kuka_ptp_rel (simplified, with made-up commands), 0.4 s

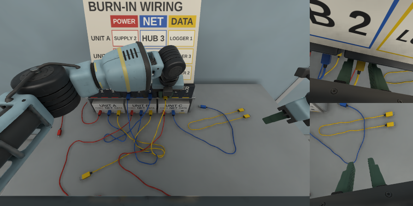R joints 94 87 -68 127 86 -78 21, 410 -384 199, 30 11 -95, 34 -94 0, 28. L joints 107 2 -89 74 69 -85 72, 569 -46 148, 31 0 -95, 0 -100 0, 30. Torso joints 454. Base. Head 0 48. Camera 164 0 548, 67 0 -74, 0 -100 0

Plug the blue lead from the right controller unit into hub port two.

R: PTP_REL {A1 -0.22, A2 -1.49, A3 0.04, A4 -1.37, A5 -0.12, A6 0.19, A7 -2.04}
L: PTP_REL {A1 0.48, A2 0.34, A3 0.41, A4 1.27, A5 0.31, A6 -0.86, A7 0.68}
L: GRIP(30.0)
